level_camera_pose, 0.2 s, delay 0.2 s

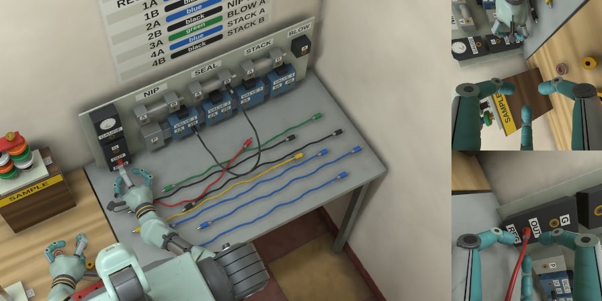R -324 1692 927, -46 8 89, 66 -64 40, 42, tips 0 -29 133, 25 15 132, -25 14 133. L -433 1621 662, -5 43 90, 36 85 -38, 41, tips 0 29 133, 24 -14 133, -25 -14 132. Base. Camera 1761, -1 86 51, 100 1 0
R419923482454508589566436540042t500500500i500500500m500500500 L392905416495543590536585462041t500500500i500500500m500500500 B500500500

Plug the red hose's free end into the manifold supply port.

R426918469454508589566436540042m499501500 L392905415495543590536585462041t500500501i500499500m500499500
